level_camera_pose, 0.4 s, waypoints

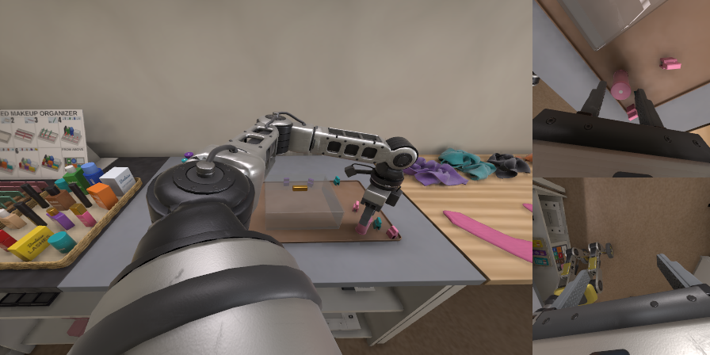R 361 49 -401, 0 100 0, 32 0 -95, 110. L 302 400 363, 1 100 0, 70 0 71, 48. Base. Head 71 36. Camera 1273, 0 58 81, 100 0 0
R590512150500600500532500405110 L575600341501600500570500571048 B500500500 E500500

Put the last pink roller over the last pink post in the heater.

L575604341501600500570500572048
